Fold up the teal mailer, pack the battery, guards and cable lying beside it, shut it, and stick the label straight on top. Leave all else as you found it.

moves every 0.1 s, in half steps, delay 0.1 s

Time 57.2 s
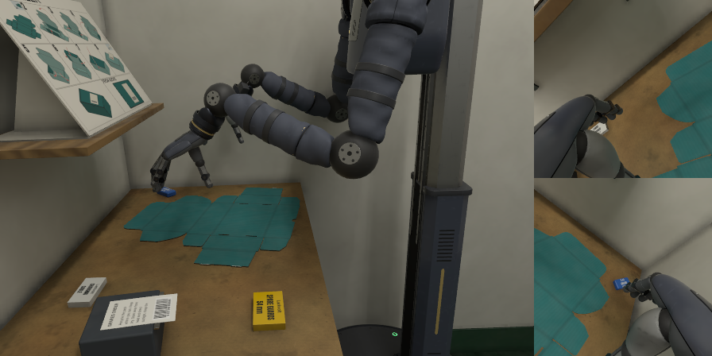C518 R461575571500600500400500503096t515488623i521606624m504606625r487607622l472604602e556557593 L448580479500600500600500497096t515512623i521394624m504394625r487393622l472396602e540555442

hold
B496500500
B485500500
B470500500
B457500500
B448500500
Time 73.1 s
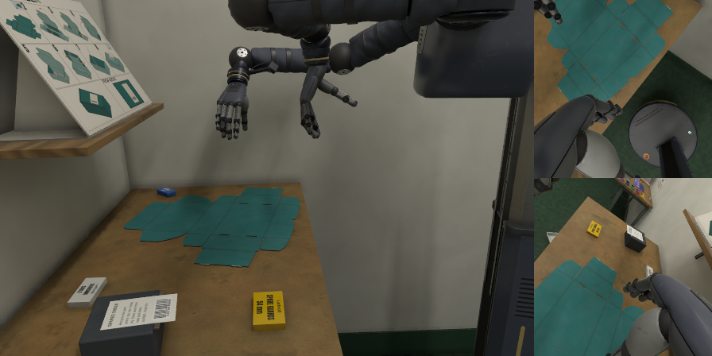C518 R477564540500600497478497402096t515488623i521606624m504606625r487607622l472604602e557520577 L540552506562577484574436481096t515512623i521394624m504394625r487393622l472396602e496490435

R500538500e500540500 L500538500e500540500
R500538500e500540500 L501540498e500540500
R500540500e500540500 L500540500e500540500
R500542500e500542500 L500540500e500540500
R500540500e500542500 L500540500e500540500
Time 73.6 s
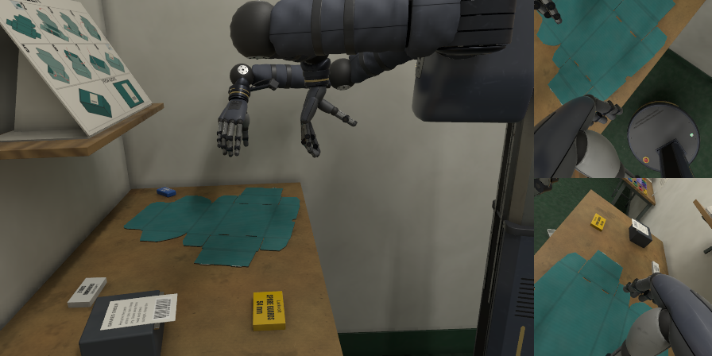C518 R478576540499600497478497402096t515488623i521606624m504606625r487607622l472604602e557531577 L540563506562577484574436481096t515512623i521394624m504394625r487393622l472396602e496501435

R501538498e500540500 L500540500e500540500
R501536498e500538500 L500536500e500538500
R500538500e500538500 L501538498e500538500
R500540500e500540500 L501540498e500540500
R500540500e500540500 L500540500e500542500
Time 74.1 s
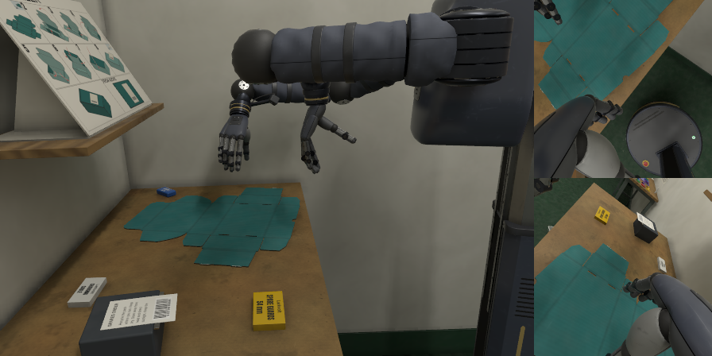C518 R478587540499600498478497402096t515488623i521606624m504606625r487607622l472604602e557542577 L540574506562577484574436481096t515512623i521394624m504394625r487393622l472396602e496512435

R500536500e500538500 L500536500e500538500
R500526500e499534502 L500526500e500530500
R500512500e501520503 L500512500e500518500
hold
hold
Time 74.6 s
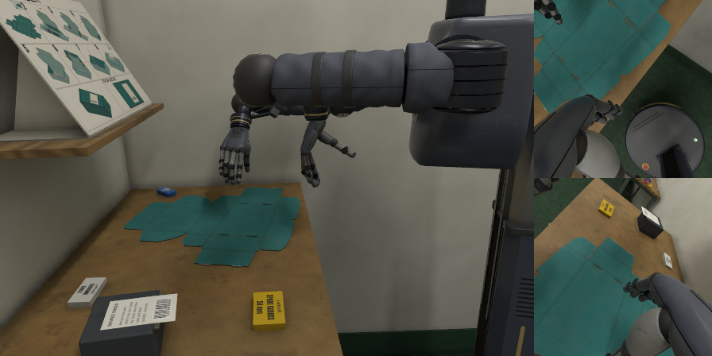C518 R477593540499600497478497402096t515488623i521606624m504606625r487607622l472604602e557549577 L540581506562577484574436481096t515512623i521394624m504394625r487393622l472396602e496519435

hold
R501502498
hold
Lt507496501i500497499m500499500
Lt537473501i501491496m500491499r500496499
Lt558443487i503475486m500478495r499487495l497496497
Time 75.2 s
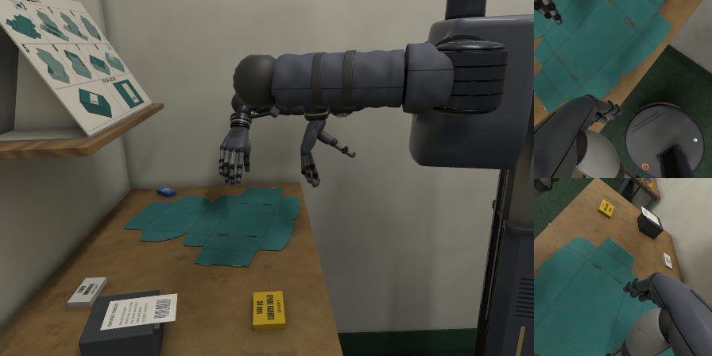C518 R477593540499600497478497402096t515488623i521606624m504606625r487607622l472604602e557549577 L540581506562577484574436481096t520509624i521393624m504393625r487393622l472396602e496519435

Lt549419467i505470479m500461483r497472485l494491493
Lt509413453i505473478m500465479r496470480l490484486
Lt486439464i503484485r496479484l491484485
Lt480469482i501492491m501491491r498490490l494489489
Lt487490496i500496495r499495495l497495494
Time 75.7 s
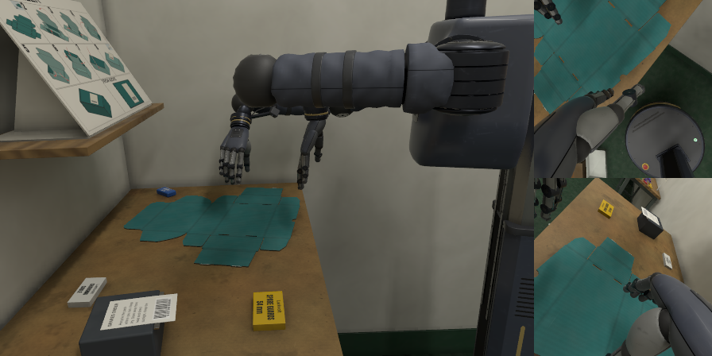C518 R477593540499600497478497402096t515488623i521606624m504606625r487607622l472604602e557549577 L540581506562577484574436481034t566403577i527359601m504349604r483358601l462381590e496519435

Rt500501500i500499500m500499500r500499500 Lt492496498i500498497l498497496
R504526491t500505501i500495501m500495500r500495500l500497502 L502524501t495497498l499498497
R507566477i500494501 L503560504
R507590477t500505501i500495501m500495500r500495500l500497502 L502582505
R504592487t500505501m500499500r500497500l500497502 L500586504
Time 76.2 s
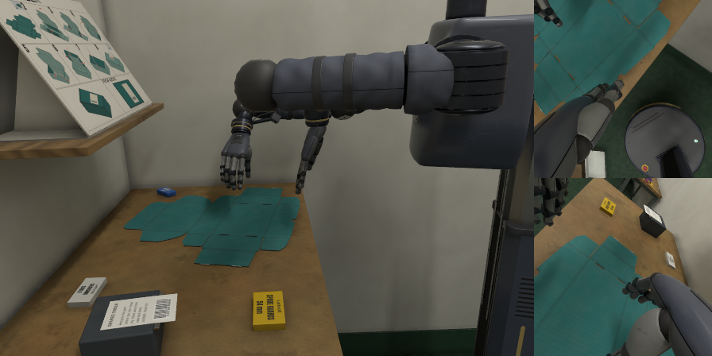C518 R478603536500600497478497402093t515493624i521600625m504602625r488602622l472602604e558555574 L540589507562577484574436481030t555396574i527356597m505346602r482355597l460379587e497525436

R503566495t500512502i500495501m500498500 L501564503
R501528498t500504501i500499500 L502528501
Rt500507501i500496501m500497500
Rt500494499i500502499m500499500
hold
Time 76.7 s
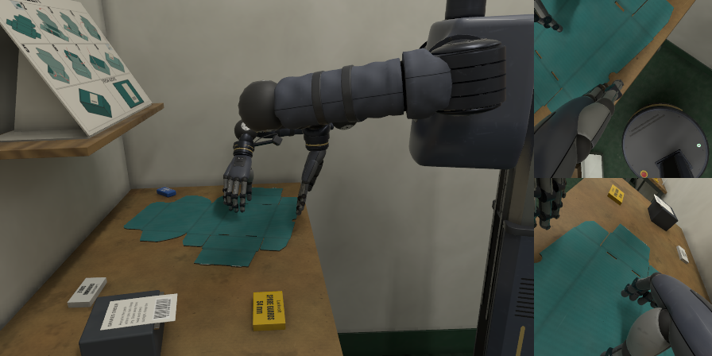C518 R479614536499600497478497402081t515502626i521596626m504599625r488600622l472598606e558558572 L540600507562577484574436481030t555396574i527356597m505346602r482355597l460379587e498530437

R500510500i500503499 L497504501
R500528500 L499512502
R500538500 L500518500
R500532500 L500518500
R500526500 L500518500e501502503
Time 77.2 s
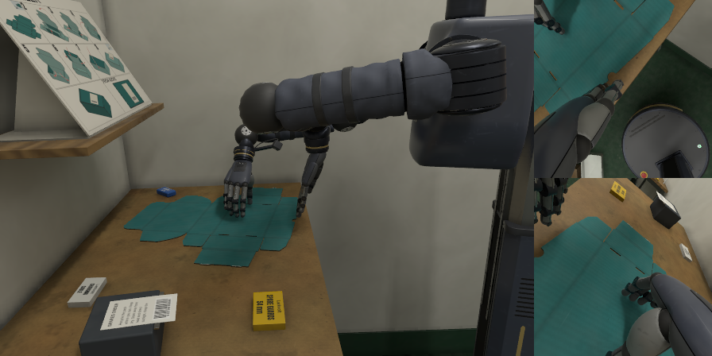C518 R479620536500600497478497402089t515495625i521599625m504599625r488600622l472598606e557561570 L540603508562577484574436481030t555396574i527356597m505346602r482355597l460379587e498532437

R502524501 L501518498
R504526502t499502500 L500514500
hold
Rt499504500
hold
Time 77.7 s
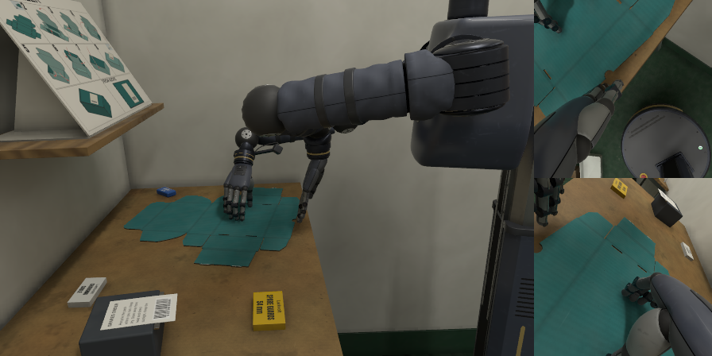C518 R478621535499600498478498402091t516492624i521599625m504598625r488600622l472598606e557561569 L541606507562577484574436481030t555396574i527356597m505346602r482355597l460379587e499532438

Rt499505501
Rt498506501
Rm499501501 L495500502
Rt498507501 L492502503
Rt498507502m499501502
Rt498507502
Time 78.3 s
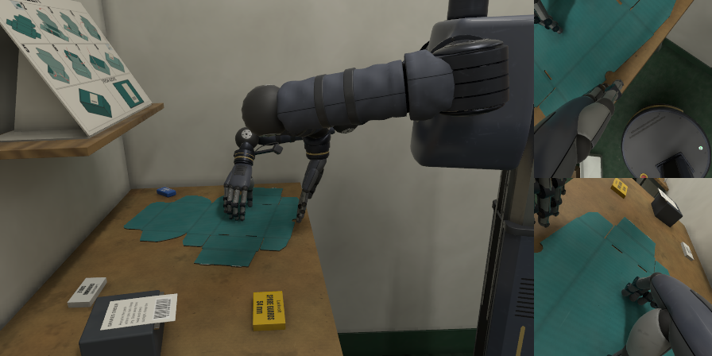C518 R478621535498600498478498402091t515493624i521599625m504599625r488600622l472598606e557561569 L540606507562577484574436481030t555396574i527356597m505346602r482355597l460378587e499533438

Rt498508502 L496500503
hold
L496504503
R503532504t498508501m500501501 L495512502
R503538504 L496520500
Rt498509501 L496522500
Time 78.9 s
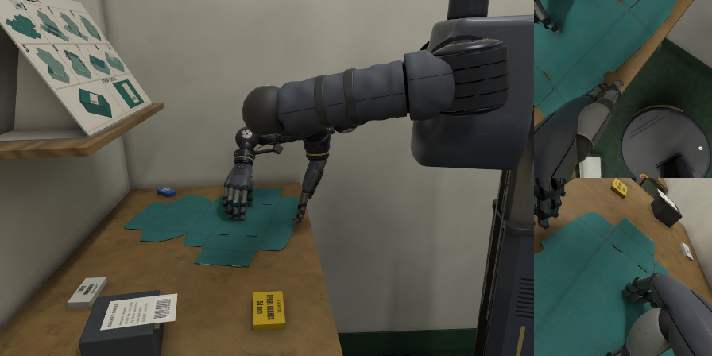C518 R478620535498600498478497402090t516493624i521599625m504599625r488600622l472598606e557561569 L540607508562577484574436481030t555396574i527356597m505346602r482355597l460378587e499534438

L492522503
L485514504
Rt497510502m499501501 L479512503
L473514505500500500500
Rt498511502 L476518504500500504500
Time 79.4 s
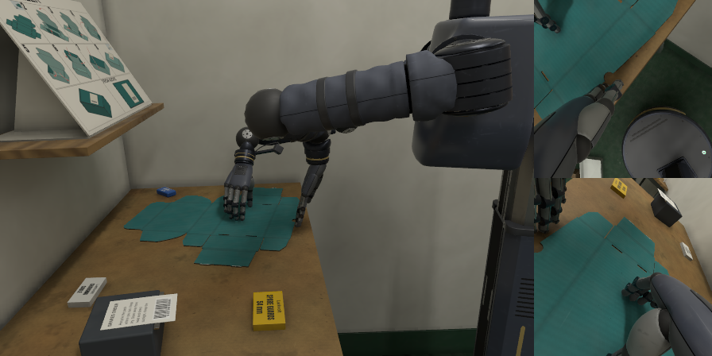C518 R479620535498600498478498403090t515493624i521599625m504599625r488600622l472598606e557561569 L539610508560579484576438480029t555396574i527356597m505348604r482355597l460378587e499534438

L491526500504502515500m500498497
L503534495506502525500m500496496
R501538503t498511501 L505538494507502528500m500493492e507514512
Rt498512501 L503536495509502528500m499494493e511532510
L500538496508504530500m499492490e514548507
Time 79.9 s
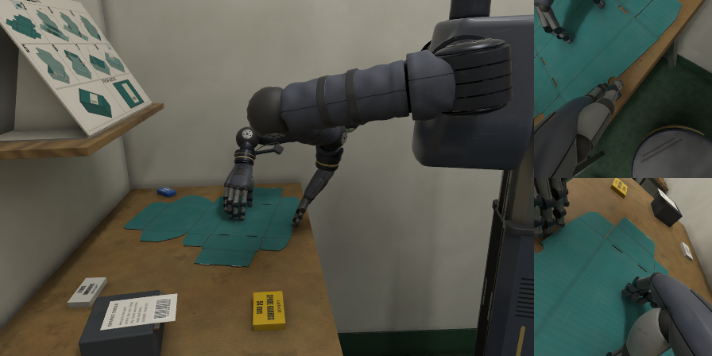C518 R479620535498600498478498403090t515494624i521599625m504599625r488600622l472598606e557561569 L539616507539592489588460475027t555396574i527356597m505352607r482355597l460378586e501537442

L497536496508504530500m499493492e517552506
L495536496510504529500m499491489e519552502
Rt498513502 L492536494510506529500m499490489e520550501
L488536492510508531500m499490488e520550496
L486534493511508532500m499489488e520550494
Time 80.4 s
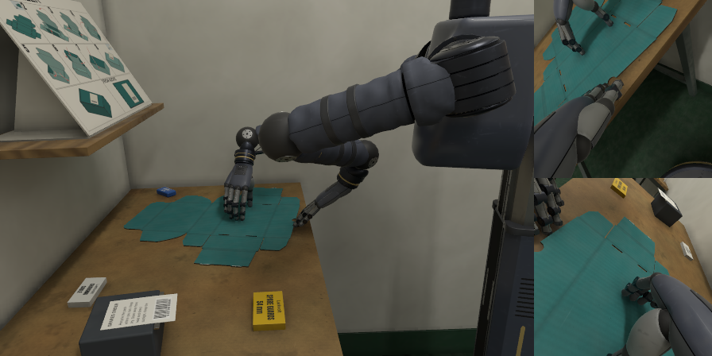C518 R479620535498600498478498403090t515494624i521599625m504599625r488600622l472598606e557561569 L541624505508600497594491468027t555396574i527356597m504351606r482355597l460378586e507550444

Rt498513502 L482534496511508532500e520548492
Rm500500501 L477528498512508530500m499489487e519544487
L471508504511506528500e512532484
Rm501499501 L460488505511504523500m500492488e502518477
Rt497513501 L445470503507508517500e483502456
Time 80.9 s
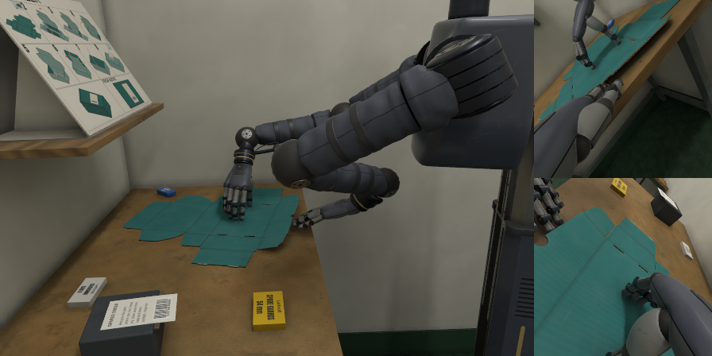C518 R478620535498600499478498403090t516495624i521599625m503600625r488600622l472598606e557561569 L537629504480598508590521462030t555396574i527356597m504346602r483355597l460377586e511561440

L434462499503516508500m500494490l500499498e468490436
Rt497514502e500508496 L427464496498520499500m500494491e464482418
Rm501498502 L420472495495520491500e464474412
Rt496514502 L416482495494522488500m500495492
L416494495493524488500m500496493l500498498
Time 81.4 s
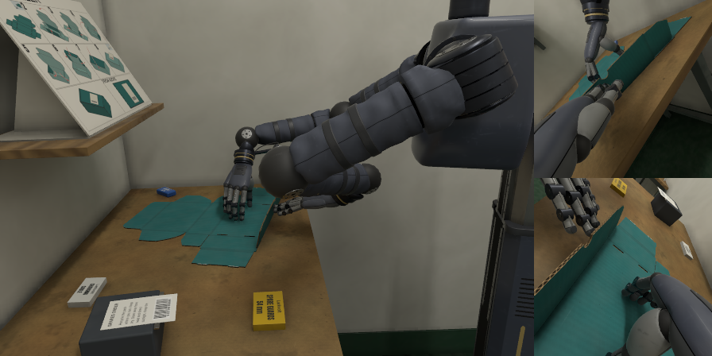C518 R478620535498600499478498403090t516495624i521599625m503600625r488600622l472598606e557560570 L521621503481597511582522448031t555396574i527356597m504343598r483355597l460378587e502555421

L418506496492524485500
Rm502498501 L427504494492520485500m500497494l499498497e476444462
Rm502497501 L468470489494512490500m500501501e481446475
L501436479495508496500m500502503e483446474
L512438452494516495500r496498497e486440447
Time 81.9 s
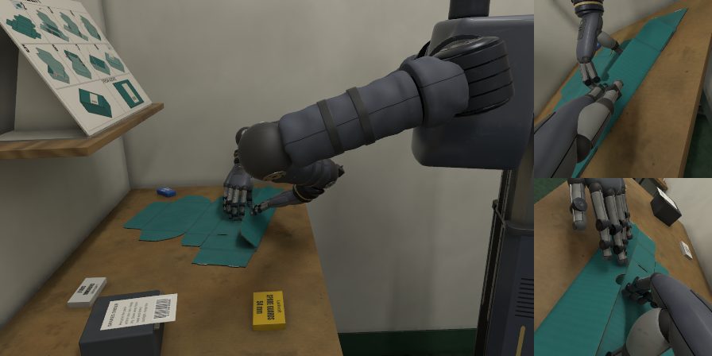C518 R478620535498600498477498403090t516494624i521599625m504599625r488600622l472598606e557560570 L509614499492599507573511432030t555396574i527356597m505345600r483355598l460378587e496541411

Rt495515501 L506454427491526491500m500501501r498499499l500498498e490432418
L500466416491532491500m500500499e499428404
L497472412491534491500m500501500r501501501e510426405
Rm501496502 L497474412489536490500m500501501r501501501l500498498
Rt494515501 L499478418486534491500
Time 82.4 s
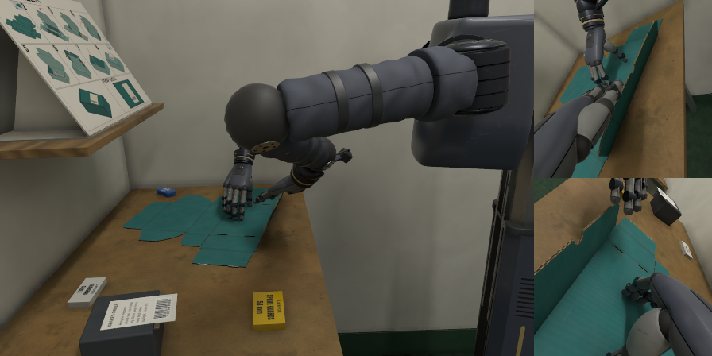C518 R478620535498600498477498403090t516494624i521599625m504600625r488600622l472598606e557560570 L511605478498600501553502415030t555396574i527356597m505346600r482355598l460377585e497521386

L507492430485532490500e523450438
L514510442482532491500e518478458
L521526457477530491500e508504484
Rm501495501 L524542467476526491500e498522504
Rt494516502 L518558480479520492500e495542511
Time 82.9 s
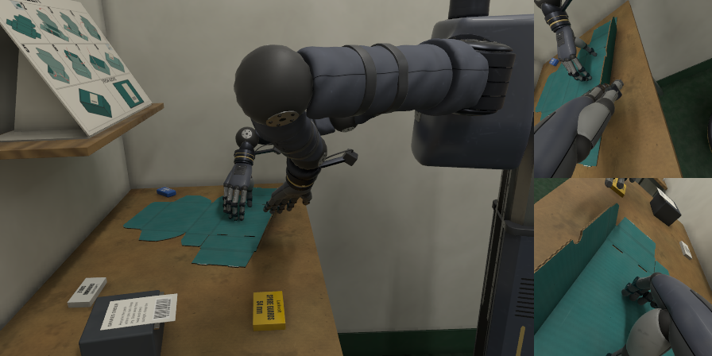C518 R478620535498600498477498403090t516494624i521599625m504600625r488600622l472598606e557560570 L517607460504598482523481405030t555396574i527356597m505347602r482355598l460376584e501518377

L510562489485516495500e493544519
L503540495
Rm502495502
L495504502
Rt493517502 L495502502498500499500
